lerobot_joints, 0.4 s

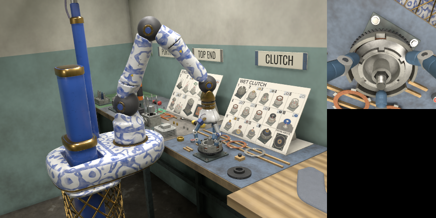R joints 55 18 20 127 -10 36 -117, 340 -215 71, 0 0 -100, 1 100 0, 72, tips 0 -42 146, 40 22 147, -38 22 147. Torso joints 514. Base. Camera -453 -1221 580, 48 84 -27, 86 -51 -8
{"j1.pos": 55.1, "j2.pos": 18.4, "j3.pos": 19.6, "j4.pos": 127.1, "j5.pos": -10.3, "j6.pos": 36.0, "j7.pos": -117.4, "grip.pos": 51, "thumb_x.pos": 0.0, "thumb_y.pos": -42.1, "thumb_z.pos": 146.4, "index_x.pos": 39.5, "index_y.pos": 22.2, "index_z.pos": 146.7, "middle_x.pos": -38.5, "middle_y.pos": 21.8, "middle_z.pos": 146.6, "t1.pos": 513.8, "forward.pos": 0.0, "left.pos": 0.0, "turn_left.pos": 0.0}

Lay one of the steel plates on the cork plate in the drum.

{"j1.pos": 54.8, "j2.pos": 19.4, "j3.pos": 19.4, "j4.pos": 127.3, "j5.pos": -11.0, "j6.pos": 34.9, "j7.pos": -117.2, "grip.pos": 40, "thumb_x.pos": 0.0, "thumb_y.pos": -35.1, "thumb_z.pos": 145.4, "index_x.pos": 27.5, "index_y.pos": 16.2, "index_z.pos": 144.7, "middle_x.pos": -27.5, "middle_y.pos": 15.8, "middle_z.pos": 144.6, "t1.pos": 513.7, "forward.pos": 0.2, "left.pos": -0.2, "turn_left.pos": 0.0}
